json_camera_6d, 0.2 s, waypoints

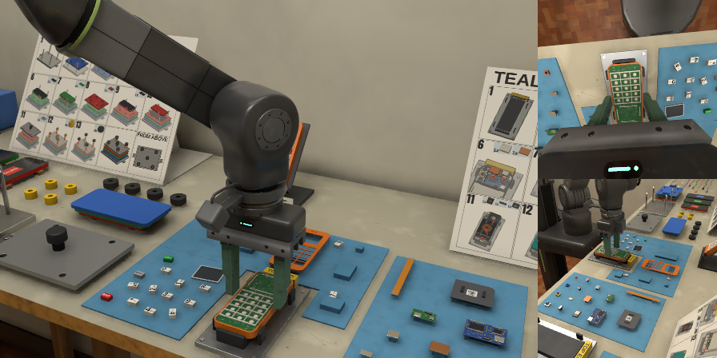R -16 140 709, -1 91 41, -90 -18 39, 56. Camera 454, 1 -92 -40
{"arm": {"position": [-0.016, 0.140, 0.709], "rotation": [-0.434, 0.363, -0.825, -0.901, -0.183, 0.394], "gripper": 0.056}}

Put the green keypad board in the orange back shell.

{"arm": {"position": [-0.016, 0.136, 0.706], "rotation": [-0.434, 0.363, -0.825, -0.901, -0.183, 0.394], "gripper": 0.056}}
